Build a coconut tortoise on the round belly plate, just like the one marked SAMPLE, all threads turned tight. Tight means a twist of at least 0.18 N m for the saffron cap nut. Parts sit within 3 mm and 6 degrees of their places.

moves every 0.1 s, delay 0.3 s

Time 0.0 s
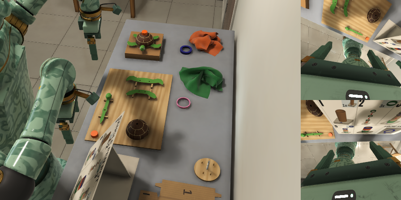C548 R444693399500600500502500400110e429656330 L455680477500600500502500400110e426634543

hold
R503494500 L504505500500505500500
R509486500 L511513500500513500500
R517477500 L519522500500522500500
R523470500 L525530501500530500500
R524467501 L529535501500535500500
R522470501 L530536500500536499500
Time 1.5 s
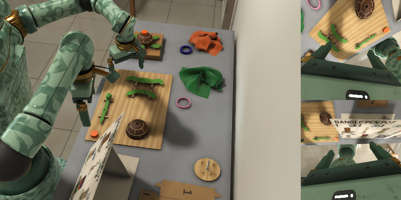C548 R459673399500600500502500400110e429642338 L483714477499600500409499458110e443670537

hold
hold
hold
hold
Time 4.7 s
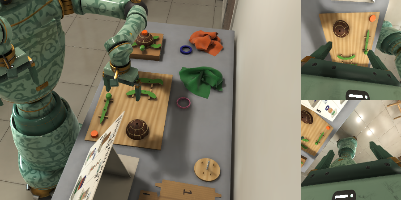C548 R402673417500600499428500430110e337642396 L476715452500600501410499543110e491673521

L499500499
hold
hold
hold
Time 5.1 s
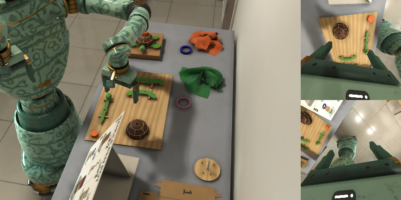C548 R401673418500600500426500432110e335642399 L476715450500600501411499546110e492673520

hold
hold
hold
hold
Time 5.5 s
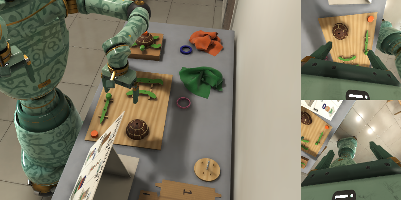C548 R401673418500600499426500432110e335642399 L476715451500600501411499546110e492673520

R500501500
R500504500e499501500 L499498500e501501500
R500508500e499503500 Le502502499
R500511500e499506499 Le503503499
R500512500e500510498 L500499501e504503499
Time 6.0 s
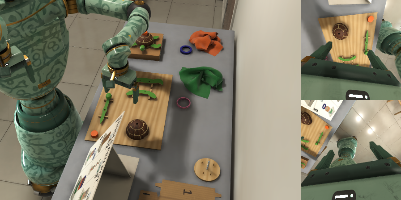C548 R401674418500600500426500432110e335642399 L476715450500600500411499546110e492673520

R500515500e500513497 Le505504498
R500517500e501516496 Le505505498
R500519500e501518495 Le505505497
R499520501e502520495 Le505505497
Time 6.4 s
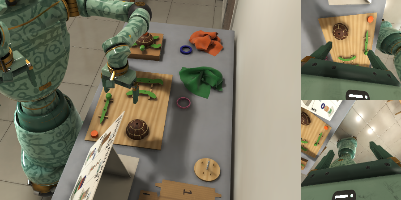C548 R401680417500600499426500432110e335646398 L476715451500600500411500546110e494675519

R499520501e502521494 Le505506497
R500521500e502521494 Le504505497
R500520501e503521494 Le504505497
R499520501e503521494 Le504506497
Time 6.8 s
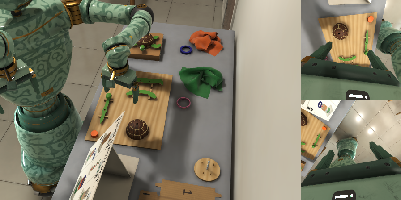C548 R401689417500600499426500432110e335655396 L476715451500600500411500546110e496677518

R499519501e503520494 Le503506497
R499516501e503518494 Le503505497
R499514501e502516495 L499500500e502504497
R499512501e502513496 Le502504498
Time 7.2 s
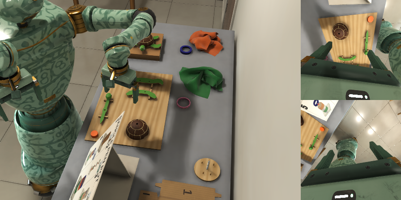C548 R401696417500600499426500432110e336664393 L476715451500600500411500546110e498679517

R499509501e501510497 Le501503498
R499506501e501507498 L500500501
R499503501
L500500500
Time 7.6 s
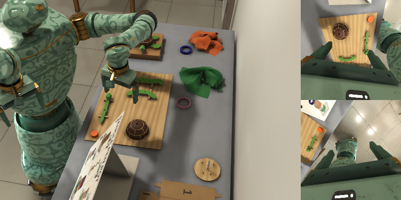C548 R401703417500600499426500432110e337669391 L476715450500600500411500546110e498681516

hold
R499500501
hold
hold
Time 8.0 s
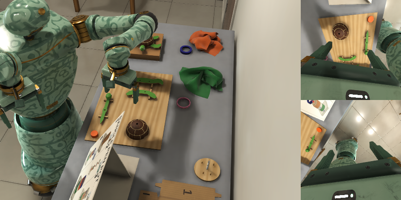C548 R401703418500600499426500432110e337670391 L476715450500600501411500546110e498681516

L512502498497494497490
L525506494494488494472
L539509490491482492500
L548511487489478491484
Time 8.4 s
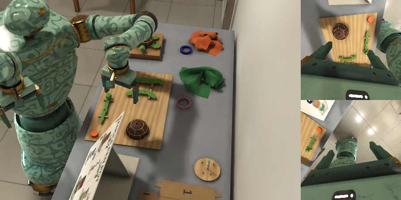C548 R401703418500600499426500432110e337670391 L476715450500600500411500545110e499682516

L553512484486476490500
L553513481484476490488
L551513477483476491500
L550514475482476492492e504527498
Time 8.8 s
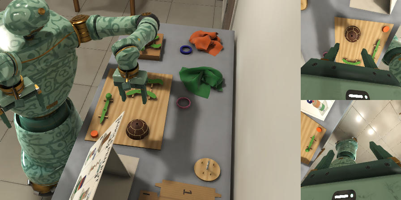C548 R401703418500600499426500432110e337670391 L496720445516598487402517513066e502688520

L548514472480477492500
L546514469479477493495
L544514466478479494500
L541514464478480495500
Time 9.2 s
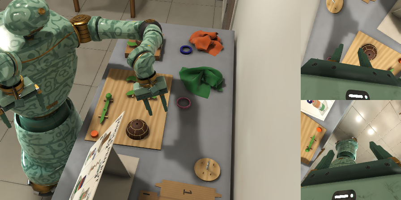C548 R401703418500600499426500432110e337670391 L517726434534590472407526474046e503698519

L539514463478481496500
L536513461477483497500
L530512465479486497500
L524510470482489498500
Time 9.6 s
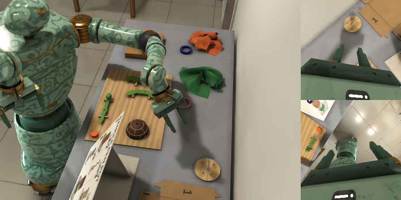C548 R401703418500600499426500432110e337670391 L533732421548579461420520444041e501707512

L518506477486492498500
L512504485490495499500
L505502493
L501500497498499499500
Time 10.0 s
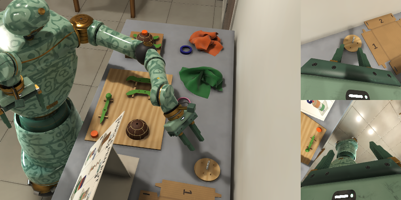C548 R401703418500600499426500432110e337670391 L546737408558566452433505426041e497712503

hold
hold
hold
L503506497499502499500
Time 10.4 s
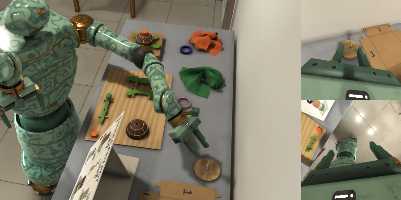C548 R401703418500600499426500432110e337670391 L548738405561562450436501423041e495713501

L506513493498503498500
L508518489497503498500
L509517488497503498500
L510515489
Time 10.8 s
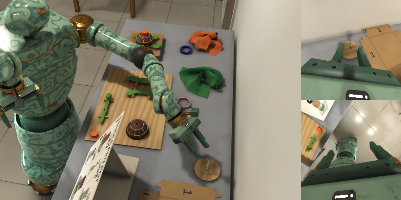C548 R401703418500600499426500432110e337670391 L549740404560561449435501424041e495714501

L510512489499502499500
L509509490500501499500
L507506493
hold
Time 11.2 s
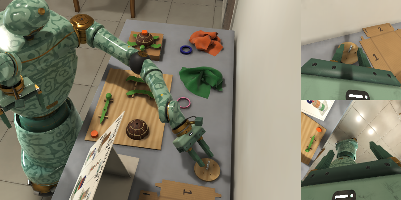C548 R401703418500600499426500432110e337670391 L554748398559558445432500427041e490716494

hold
L500499500
L500499500500500500460
hold
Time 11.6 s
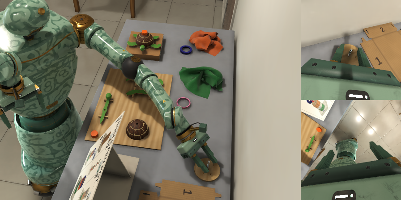C548 R401703418500600499426500432110e337670391 L556750396560558445432500427041e485715489

L500499501
hold
hold
hold
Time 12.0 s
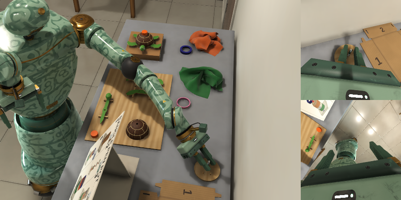C548 R401703418500600499426500432110e337670391 L556750396560558445432500427005e485715488

L500488501
L499478502
L495474511500498500500
L491478523499497500500e532498539
L488485536499496500500
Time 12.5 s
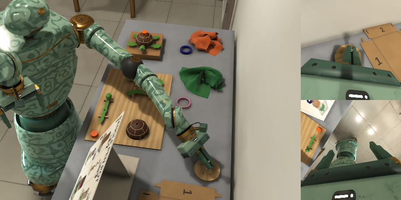C548 R401704418500600500426500432110e337670391 L556745396560558445432500427004e486713490

L485492544500495500500
L483496549501494500500
L482498551500493501500
L482501551500493501500e514503544
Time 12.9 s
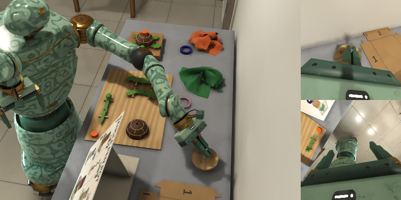C548 R401703418500600500426500432110e337670391 L551739410563557448436500423004e499714508

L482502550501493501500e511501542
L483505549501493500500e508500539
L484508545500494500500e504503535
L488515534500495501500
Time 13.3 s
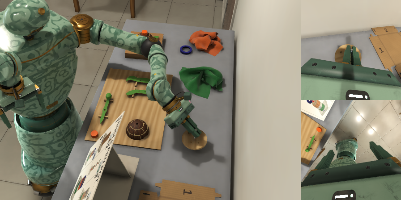C548 R401703418500600500426500432110e337670391 L544738428567557453443500418004e505716528

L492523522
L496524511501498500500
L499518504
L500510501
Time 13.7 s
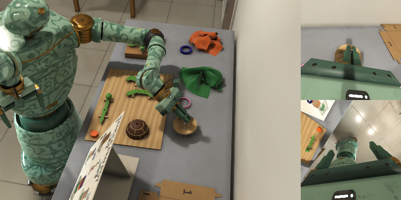C548 R401703418500600500426500432110e337670391 L538745445570558459450500414004e506719540

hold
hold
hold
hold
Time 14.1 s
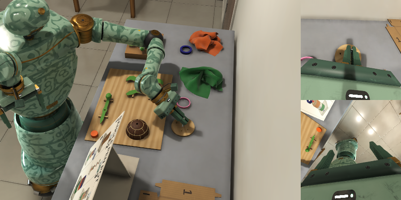C548 R401703418500600500426500432110e337670391 L538750446571558460450500413004e506721540

hold
L499500500500500500526
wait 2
L500500501
L500497501
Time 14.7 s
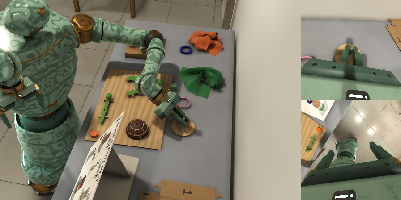C548 R401703418500600499426500432110e337670391 L538750446571558460450500413030e506721540

L500487501
L499475501500501500500
L496468502501505502500
L491468505502511504500
L481479512506522507500
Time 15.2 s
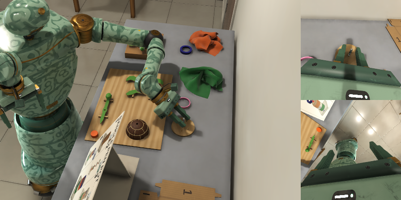C548 R401703418500600499426500432110e337670391 L538747446571558460450501413030e506719541

L472490519509532510503
L468496523511537510500
L466500525513538509500
L466502525514539507500
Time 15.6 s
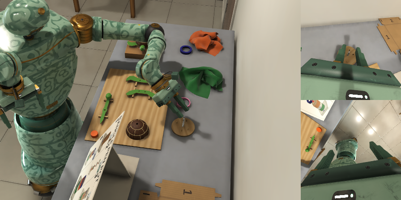C548 R401704418500600500426500432110e337670391 L532736450556565449432501427032e507713551

L467502526515539506500
L468503528516539504500
L468503529516539502503
L469503530516539499500
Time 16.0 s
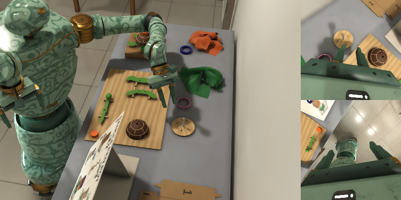C548 R401703418500600500426500432110e337670391 L517736461512582444402501481033e505710562

L470503531516539496500
L471504531516539494500
L472503531515540493500
L474503530513539491500
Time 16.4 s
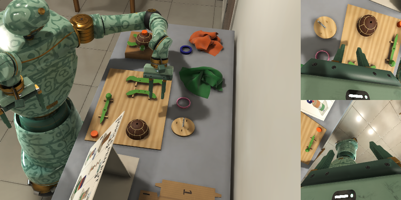C548 R401703418500600500426500432110e337670391 L505737472488591461405501530036e505708562

L475502530511538489503
L478502528510536488500
L481501524507532489500
L486502518505525491500
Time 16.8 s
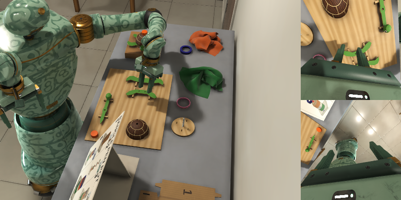C548 R401703418500600500426500432110e337670391 L494739484486598487435501576036e505706561

L490501512503517494500
L494501506502509497500
L498500503
hold
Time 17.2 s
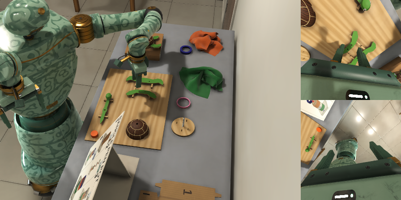C548 R401703418500600499426500432110e337670391 L487739493498600499472500596039e505704561

hold
hold
L500511500
L500523501500501500500
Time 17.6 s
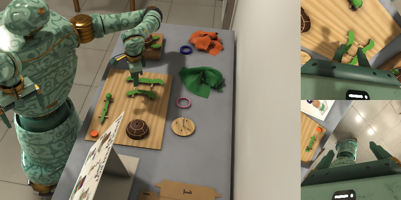C548 R401703418500600499426500432110e337670391 L486740494499600500477499597039e505704561

L500529502
L499528501
L499523501
L500517501
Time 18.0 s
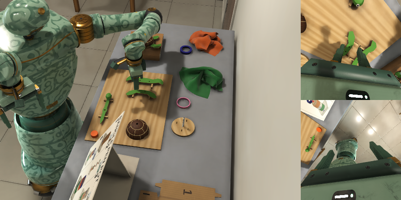C548 R401703418500600499426500432110e337670391 L486748494499600501478499597039e505708563

L500509501
hold
hold
L500499500500500499461
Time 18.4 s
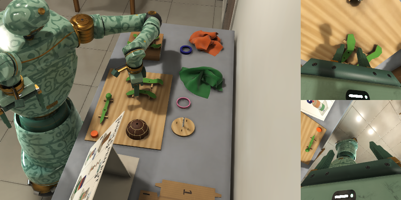C548 R401703418500600499426500432110e337670391 L486755495499600501477499597039e504712564

hold
L500499500500500500500
hold
hold
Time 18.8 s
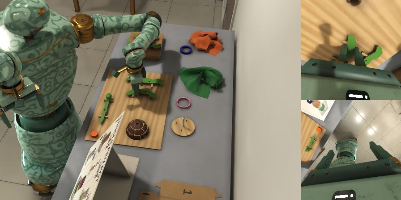C548 R401703418500600499426500432110e337670391 L486755495500600501478499597022e504712564

hold
L500489499
L503479495500499500500
L511477485500497500500
L520482474500495500500
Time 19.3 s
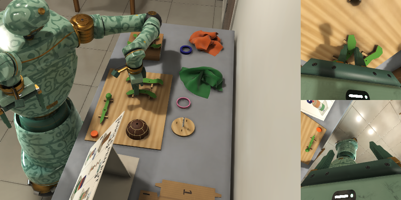C548 R401703418500600499426500432110e337670391 L486755495499600501477499597022e504711563

L526486466500493500500
L528488462500492499500
L529490461500492499500
L531492459500492499500
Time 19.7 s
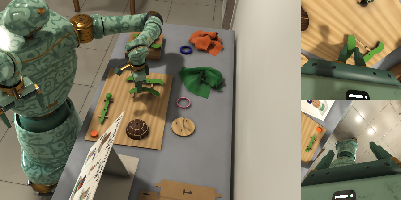C548 R401703418500600499426500432110e337670391 L492746487499600501472499596022e507708554

L532493458499492499500
L532493458499492498500
L532493458499491498500
L532494458499491498500
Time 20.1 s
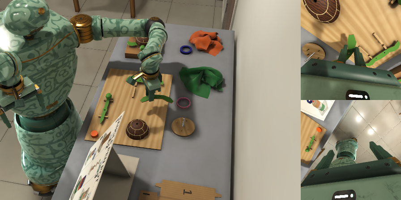C548 R401703418500600499426499432110e337670391 L507742468498600502460498592022e507706537

L532495459499492499500
L530497460500492498500
L527502464500493498500
L523507469499494498500
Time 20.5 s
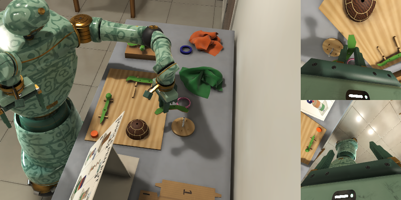C548 R401703418500600499426499432110e337670391 L519740452499600502450498587022e503704517

L516517480499496498500
L507528492
L502529499
L501522501
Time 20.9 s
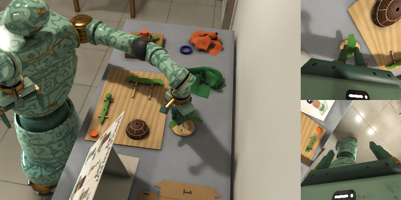C548 R401703418500600499426500432110e337670391 L530743437498600502442498581022e493702497

L500512500
L499504500
hold
hold
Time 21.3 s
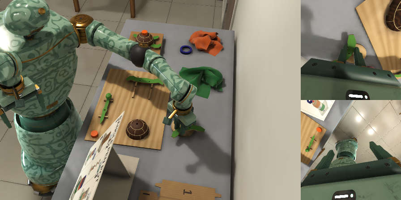C548 R401703418500600499426500432110e337670391 L530753437500600501442499581022e494707498

hold
L498500504
L497501507499499500500
L497501508
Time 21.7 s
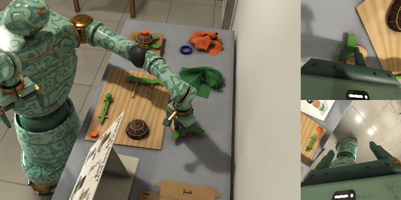C548 R401703418500600499426500432110e337670391 L530753437500600501442499581022e494708498

L498500506
L498502504500500501500
L499505502
L500506501
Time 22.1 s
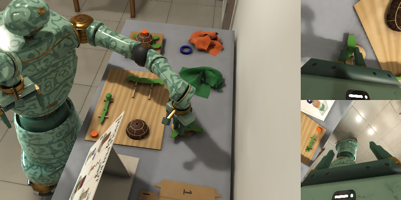C548 R401703418500600500426500432110e337670391 L529753439500600500441500581022e497710503

L500505500
L499503500
hold
hold
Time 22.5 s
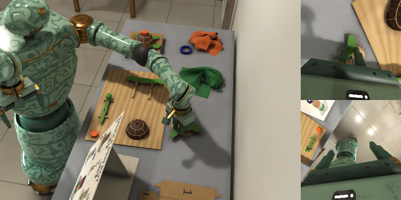C548 R401703418500600500426500432110e337670391 L529756440499600500441499581022e497711504

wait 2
L500502501
L500505501500500500510
L500504500
hold
